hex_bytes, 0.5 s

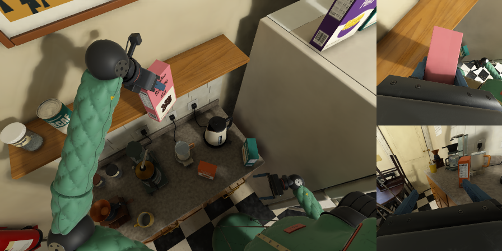R 328 1123 183, -99 7 -10, -10 -1 99, 110. L -139 461 401, 26 87 43, 86 0 -51, 52. Camera 1292, -6 88 47, 100 6 0

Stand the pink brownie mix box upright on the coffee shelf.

7FF805801800800800000A383719438008008009CE
